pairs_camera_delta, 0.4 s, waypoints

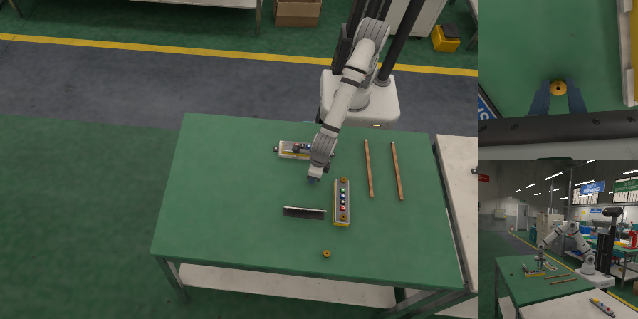R 283 70 1371, 0 55 84, 32 -79 52, 23. Base. Camera 1206, 0 -55 -83

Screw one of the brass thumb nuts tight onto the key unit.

position x=+13 y=-58 z=-41 rotation rx=+0.0 ry=-2.6 rz=-3.8 grip=-22 | base forward=+0 left=+0 turn_left=+0.0
